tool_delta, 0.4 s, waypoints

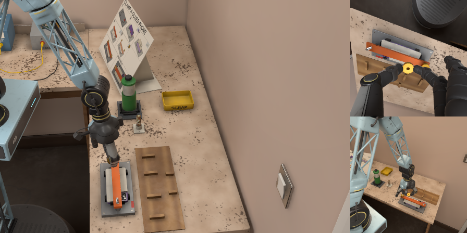R -178 1141 1150, 12 99 -2, -40 7 91, 24, tips 0 -26 175, 30 97 176, 0 21 176, -30 94 177. Camera 2114, 2 64 77, 100 -4 0

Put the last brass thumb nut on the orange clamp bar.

R515425500499502441485t500507498i500500500m500489496r500500500
